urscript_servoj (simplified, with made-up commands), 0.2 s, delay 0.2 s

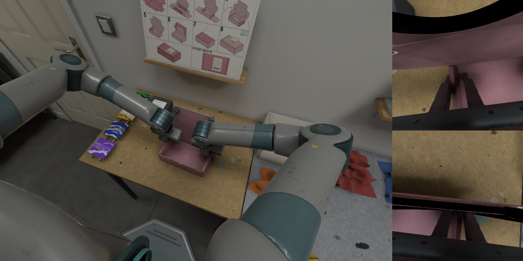R joints 78 30 -114 111 53 -73 97, 567 -153 29, 23 -10 -97, -9 -99 9, 26. L joints 77 19 -112 106 54 -75 95, 568 52 29, 25 7 -97, -4 -100 -8, 26. Torso joints 826. Base. Camera 163 -218 791, 54 19 -82, 34 -94 1
right: servoj([1.3657, 0.5271, -1.9873, 1.9371, 0.9229, -1.2726, 1.6967])
right: rq_move(202)
left: servoj([1.3417, 0.3255, -1.9508, 1.8461, 0.9448, -1.3024, 1.6607])
left: rq_move(202)
set_torso([0.826])
set_base([0.000, 0.000, 0.0000])

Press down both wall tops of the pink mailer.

right: servoj([1.3998, 0.5675, -1.9647, 1.9911, 0.9475, -1.2660, 1.6827])
left: servoj([1.3742, 0.3589, -1.9250, 1.8993, 0.9721, -1.3028, 1.6561])
set_base([0.000, 0.000, 0.0001])
